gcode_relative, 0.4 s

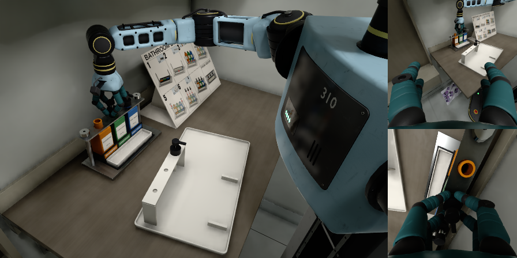R 521 -383 1019, 0 0 -100, 98 -19 0, 5, tips 20 -10 130, 19 11 130, -19 9 130, -19 -10 130. L 326 283 1178, 37 -85 -37, -93 -37 -8, 112, tips 19 66 131, 19 -66 131, -19 -66 131, -19 66 131. Base. Camera 337 321 1506, -9 -77 -63, -100 7 5

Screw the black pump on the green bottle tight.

T1 G91 G1 X-0.1 Y0.9 Z-0.5 A-0.4 B-0.4 C-48.5 S0.0
